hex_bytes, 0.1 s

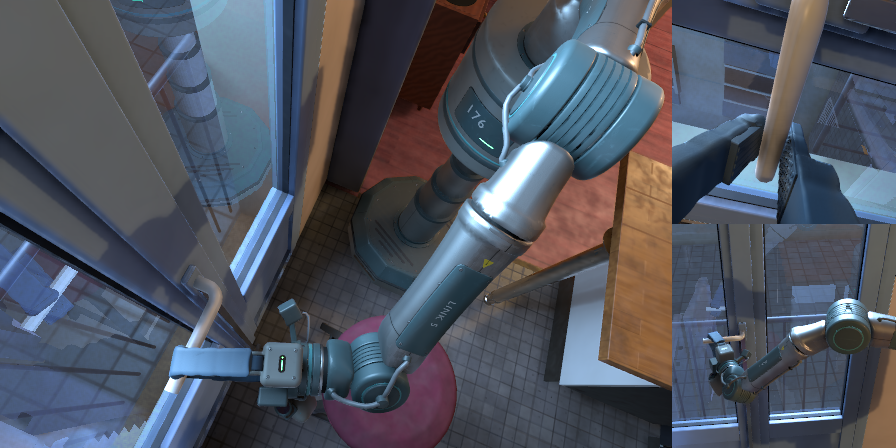R -126 540 22, -100 0 3, 0 100 -4, 16. Camera 1686, 12 92 37, 99 -13 0

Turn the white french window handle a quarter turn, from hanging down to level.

800800800800800800FED
